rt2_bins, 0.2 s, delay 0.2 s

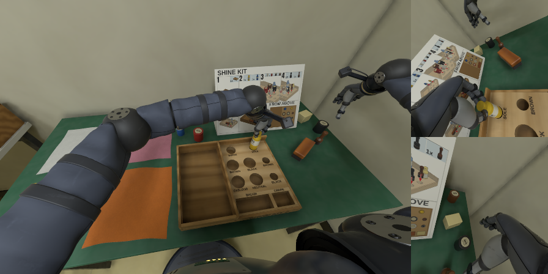R 500 -669 162, 0 1 -100, 77 -64 0, 96, tips 15 -12 123, 21 106 124, 4 106 125, -13 107 122, -28 104 102. L 467 -304 126, 1 0 -100, -50 87 -1, 14, tips 15 -30 124, 24 -59 125, 6 -59 126, -10 -43 56, -22 -42 51. Base. Head -12 49. Camera 127 -17 545, 65 -14 -75, -21 -98 0

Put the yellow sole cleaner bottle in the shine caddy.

0 128 128 128 128 128 128 0 128 128 128 128 128 128 128 128 128 128 128 128 128 128 128 128 128 126 128 128 128 255 128 128 128 128 128 128 128 128 128 128 128 128 128 128 128 128 128 128 128 128
